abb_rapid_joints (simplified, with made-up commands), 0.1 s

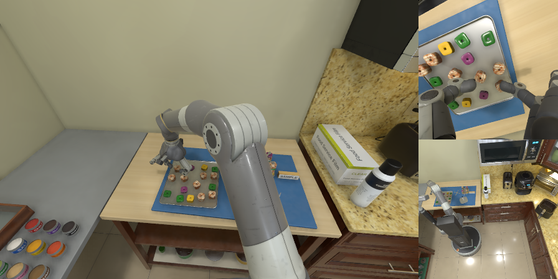R joints -20 35 11 86 -25 68 -44, 605 294 107, 1 2 -100, 53 85 3, 45, tips 0 -35 158, 30 125 156, 0 33 160, -30 125 156. Torso joints 733. Base. Head -2 39. Camera 26 154 754, 78 -3 -63, -4 -100 0
MoveAbsJ [-20.5,35.5,10.7,86.0,-24.9,67.8,-44.3], v10, fine, tool0;
g_MoveTo 44.9;
Set_thumb [0.0,-35.5,157.7];
Set_index [30.3,125.0,156.5];
Set_middle [0.0,32.8,159.7];
Set_ring [-30.3,125.0,156.5];
Set_torso [732.8];
Set_base [0.0,0.0,0.0];
Set_head [-2.1,38.7];

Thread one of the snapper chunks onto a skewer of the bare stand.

MoveAbsJ [-23.4,40.1,9.1,83.0,-23.8,64.7,-35.6], v300, fine, tool0;
g_MoveTo 45.4;
Set_thumb [0.0,-35.6,157.5];
Set_index [30.3,125.1,156.4];
Set_middle [0.0,33.1,159.8];
Set_ring [-30.3,125.1,156.4];
Set_base [0.2,0.0,0.0];
